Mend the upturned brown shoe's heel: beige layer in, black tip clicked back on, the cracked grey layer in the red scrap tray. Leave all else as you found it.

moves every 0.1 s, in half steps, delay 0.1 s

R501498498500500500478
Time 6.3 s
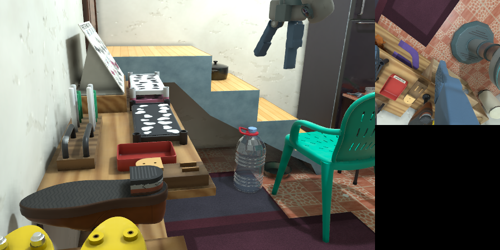C519 R562532454500600500552499415090e595394404

R490500489500502500500
R475506472500504500500
R454512453498506499500
R436516436497508501500
R425520426496510500500
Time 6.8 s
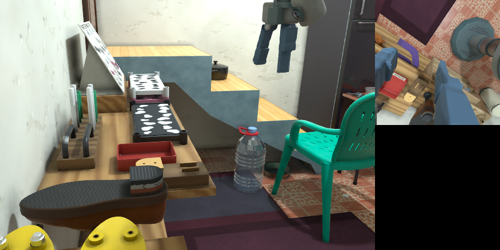C519 R556534448501600499550499413068e592395402

R423522421496510500500
R421522421496510500500
R420520422496512500500
R421522421496512500500
R420522422495510502500
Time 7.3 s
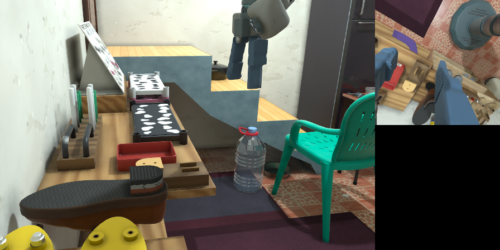C519 R535540428503600496541496409068e578398397

R421522421495510502500
R421520422496512501500
R423522421496512501500
R421522421496510501500
R419522422496510501500
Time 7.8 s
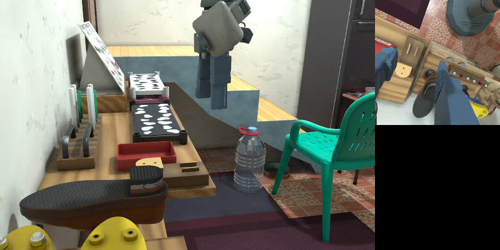C519 R514547408503600493532493405068e564404390

R419522422494512501500
R422524423494512501500
R423530424496510501500
R427538428496508501500
R433546434496508502500
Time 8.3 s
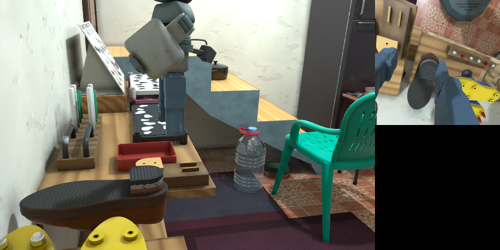C519 R493554389503599490523489403068e550414381

R446548449
R464544466
R483528481500502502500
R496512494
hold
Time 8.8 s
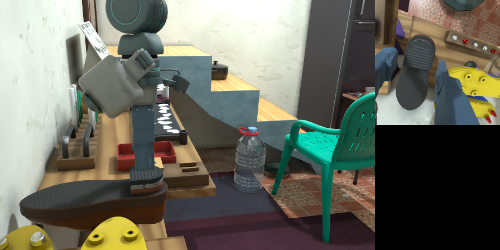C519 R483565379503599489519488402068e540426376

hold
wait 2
R502496500
R504494500
hold
hold
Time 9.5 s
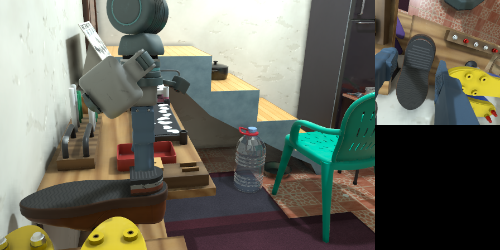C519 R483564379502599488519488403068e540426376

R502496498
hold
R502500500
R500518504498500502500
R498534508
R500538508
R500528506
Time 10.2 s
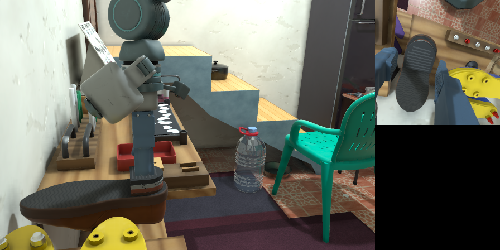C519 R482568380502599488519487403068e538428377

R502516502
hold
hold
R502498500500498500480
hold
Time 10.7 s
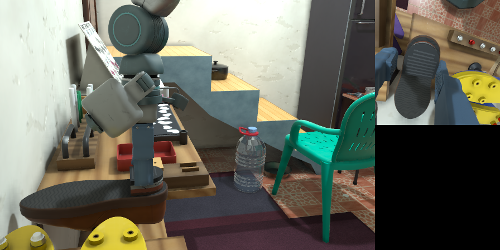C519 R482572381502599487519487403068e536432378

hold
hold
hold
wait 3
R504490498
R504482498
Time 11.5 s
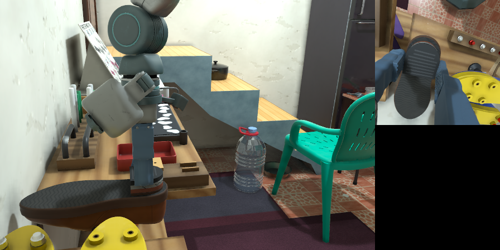C519 R482572381502599487520487403056e536432378

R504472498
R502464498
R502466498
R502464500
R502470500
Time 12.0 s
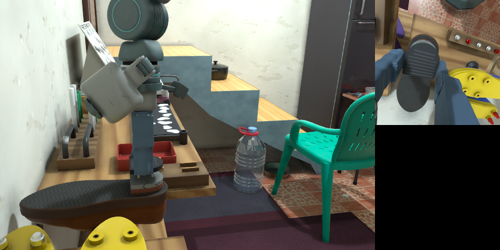C519 R482566381502599487520487403058e538428377

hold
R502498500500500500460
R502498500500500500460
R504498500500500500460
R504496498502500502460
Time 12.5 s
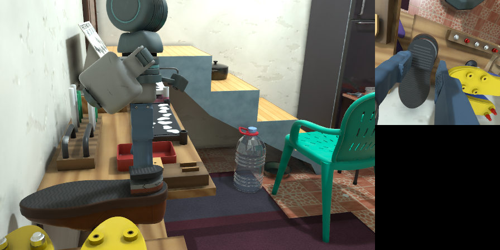C519 R482564381502599487520487403038e540426377

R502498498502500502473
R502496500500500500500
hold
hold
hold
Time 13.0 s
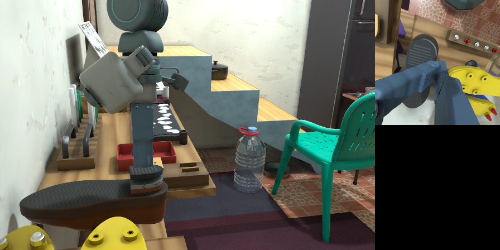C519 R482564381502599488520488403000e540426377

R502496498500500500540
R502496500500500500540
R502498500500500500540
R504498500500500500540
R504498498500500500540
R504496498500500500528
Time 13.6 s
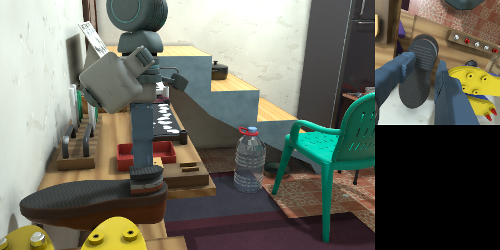C519 R482564381502599488520487403044e540426377

hold
R502496500
hold
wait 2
R502504500492498500500
R502510502482496497500
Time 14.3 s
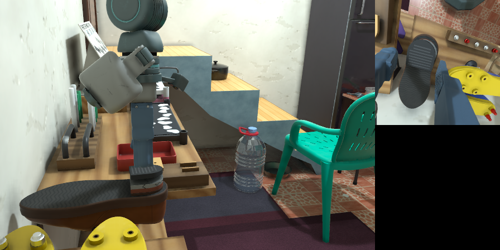C519 R482564381502599487520487403068e540426377

R504516506480494496500
R504516506484496496500
R504520500488498499500
R502520500492498501500
R504516500
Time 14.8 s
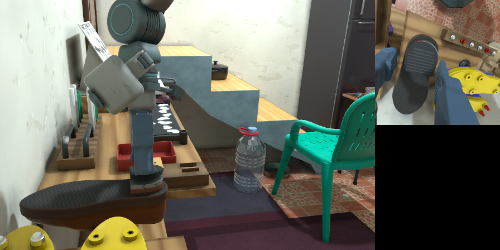C519 R482569382505596473522473406068e537432383

R502506500
hold
hold
R502496500500500500479
hold
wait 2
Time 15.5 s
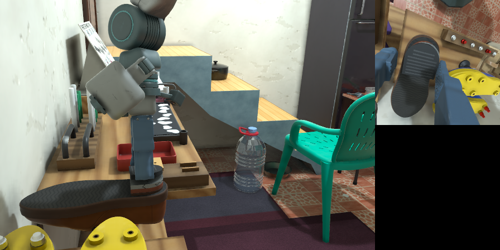C519 R482570382506596473523472407068e536434384

hold
hold
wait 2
R502488500
R502476500
R504464500
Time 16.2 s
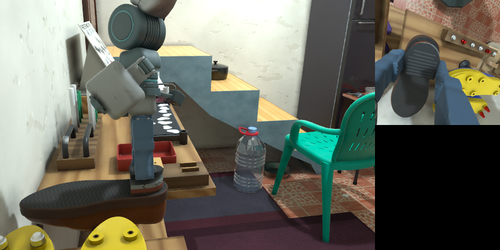C519 R482570382506596473523472407056e536434384

R504460500
R504472500
R502486500
hold
hold
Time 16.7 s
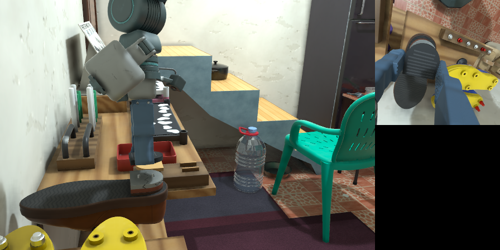C519 R482563382505596473523472407056e539429383

R483498494506502501500
R462498488512504503500
R438502482519504504500
R426510480520504504500
R435534483518504505500
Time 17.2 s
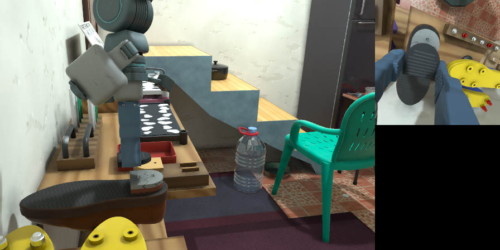C519 R475564380504598480521479405056e536432379

R456556488512504506500
R480560495506502504500
R496546500
R504526500
R504510500500500502510
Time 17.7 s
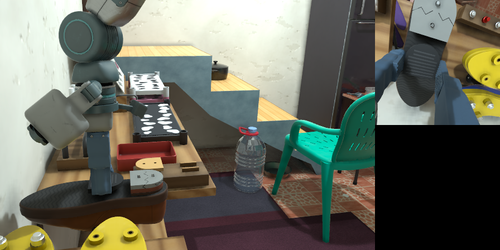C519 R464576378502599489519489403056e530444374

R502500500500500500508
R502496500500500500500
R502496498
hold
hold
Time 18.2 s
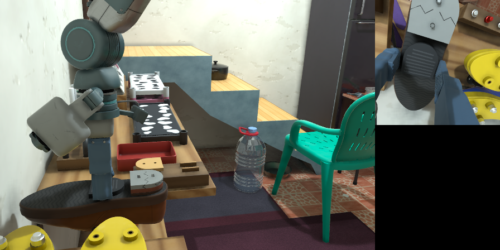C519 R464578377501599489519489403065e529445374

hold
R504476498
R506452496500500500504
R518432497
R538432502
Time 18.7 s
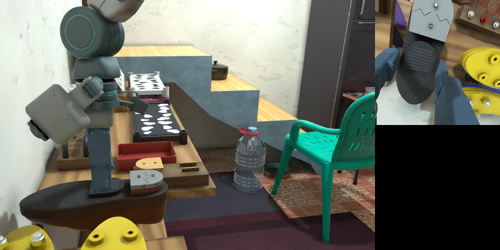C519 R465572377501599489519489403069e530441374

R570452510
R589480515
R577510513498500498500
R546524507
R518520501
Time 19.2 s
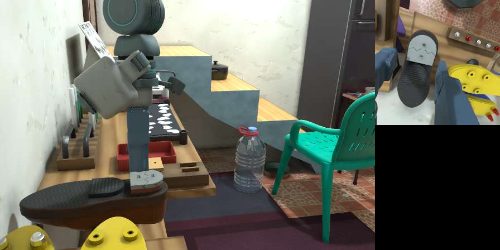C519 R481566379501599488519488403069e539427376

R508506500
hold
hold
R502512502
R500528504
